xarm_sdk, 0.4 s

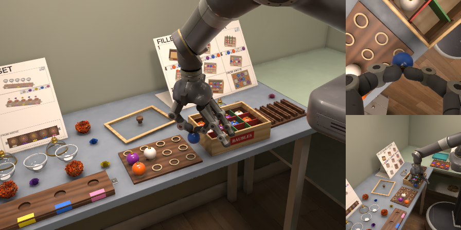R 453 253 904, 0 0 -100, -89 -45 0, 2, tips 0 -15 158, 30 106 171, 0 11 160, -30 110 169. Base. Camera -213 811 1455, 70 -51 -49, -62 -78 -7
arm.set_servo_cartesian([453.0, 253.2, 903.9, 179.9, 0.0, -63.1])
arm.set_gripper_position(12)
arm.move_thumb(0.0, -14.9, 158.0)
arm.move_index(30.3, 105.8, 171.1)
arm.move_middle(0.0, 10.7, 160.2)
arm.move_ring(-30.3, 110.0, 168.8)
base.move(0.0, 0.0, 0.0)

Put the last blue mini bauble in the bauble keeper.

arm.set_servo_cartesian([445.0, 187.7, 922.9, 180.1, 0.2, -60.9])
arm.set_gripper_position(0)
arm.move_thumb(0.0, -11.8, 156.2)
arm.move_index(30.3, 105.8, 171.2)
arm.move_middle(0.0, 7.2, 158.1)
arm.move_ring(-30.3, 109.9, 168.9)
base.move(-0.1, 0.0, 0.0)
